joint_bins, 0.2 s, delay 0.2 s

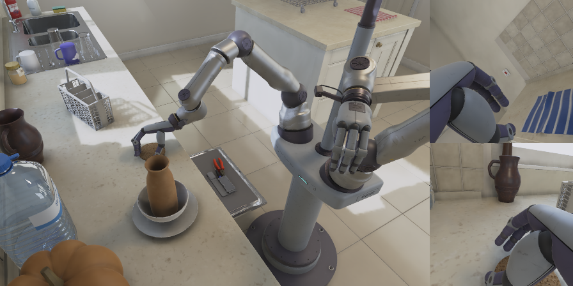R joints -11 41 87 65 -25 -35, 704 -146 25, 50 35 -79, 79 -55 26, 44, tips 17 21 137, 25 82 138, 5 82 138, -15 83 134. L joints -34 -19 137 -91 82 104, 358 362 304, 39 42 -82, -56 -60 -57, 28, tips 17 -29 137, 24 -73 137, 6 -73 137, -14 -75 134. Camera 797 686 770, -31 -69 -65, -92 40 0

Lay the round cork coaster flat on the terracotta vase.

128 117 153 107 120 152 106 128 128 128 128 128 128 128 128 128 128 128 128 128 128 128 128 128 128 67 128 128 128 128 128 128 128 128 128 128 128 128
